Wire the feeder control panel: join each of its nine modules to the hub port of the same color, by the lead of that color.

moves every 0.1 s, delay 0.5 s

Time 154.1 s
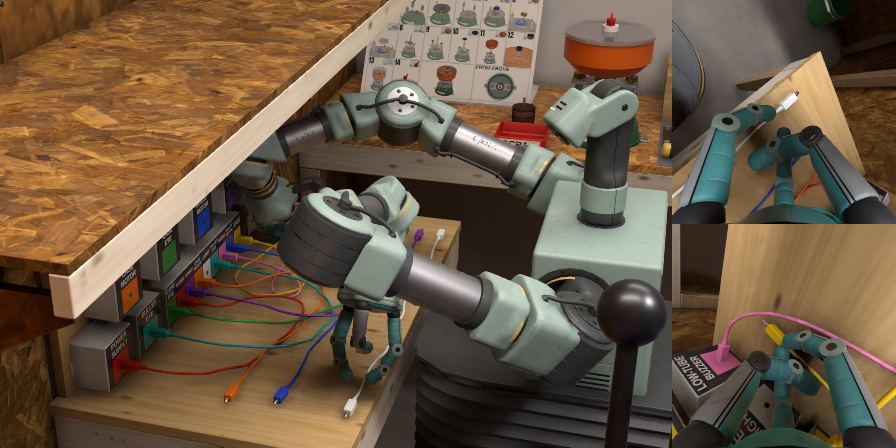C526 R479708689528581552461559429014t500528601i509502643m492502643e529646676 L507701557481581444474441423029t500472602i517490646m483490646e498634525

R505476493500474500500
R508472495500468500500
R510470498500465500500
R512470504500464500500
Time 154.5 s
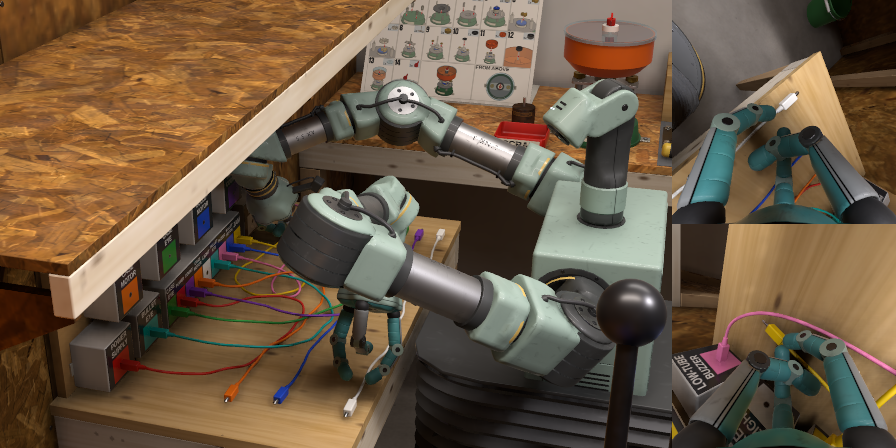C526 R479707689526581553464559427014t500528601i509502643m492502643e530645676 L507701557481581444474441423029t500472602i517490646m483490646e498634525

R513470508500464500500
R514471510500464500500
R514471512500463500500
R512472512499463500500
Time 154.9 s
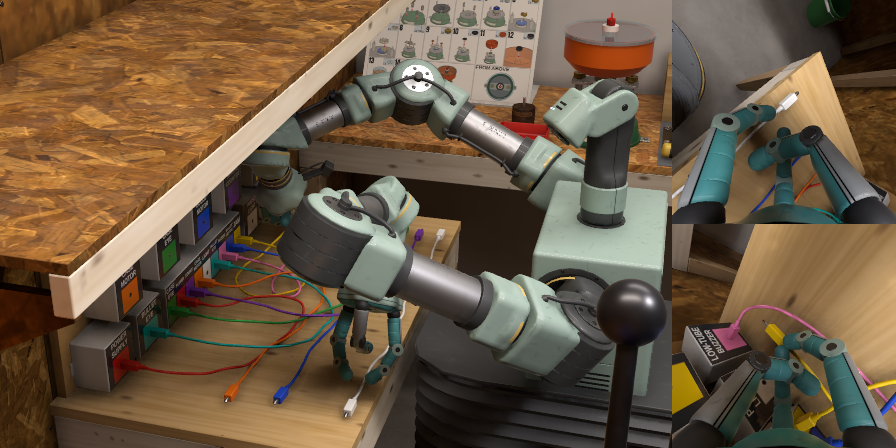C526 R480699687508581559489559420014t500528601i508503643m492502643e538635682 L507701557481581444474441423029t500472602i517490646m483490646e498634525

R509471513499463500500
R507472514500464500500
R505472515500464500500
R503475514500464500500
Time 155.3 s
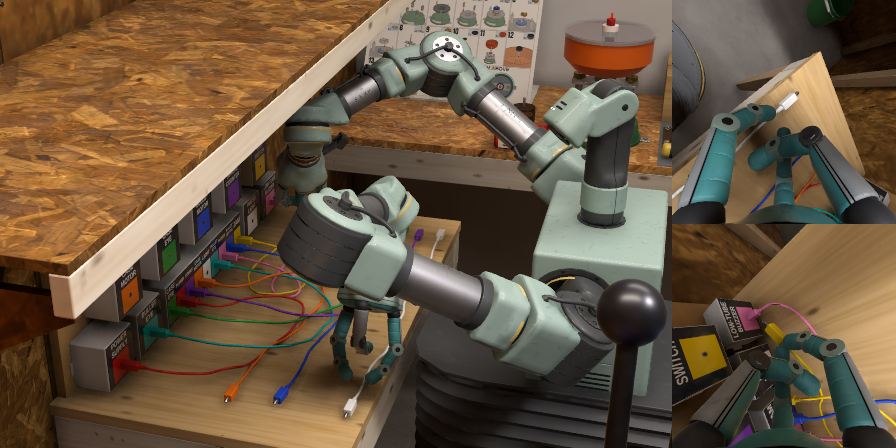C526 R483690690483581557523559423013t500528601i508503643m493502643e551628694 L507701557481581444474441423029t500472602i517490646m483490646e498634525

R499480513500464500500
R493489512500466501500
R488498510500469501500
R487504507500475501500
